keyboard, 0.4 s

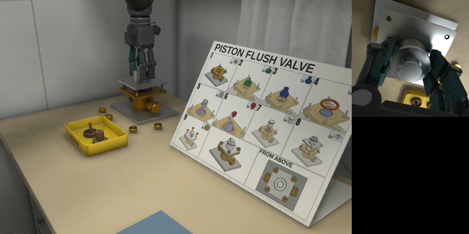R -110 302 1116, 0 100 0, 57 0 -82, 53. Camera 437, 0 38 92, 100 0 0

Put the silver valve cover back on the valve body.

> f9 x9
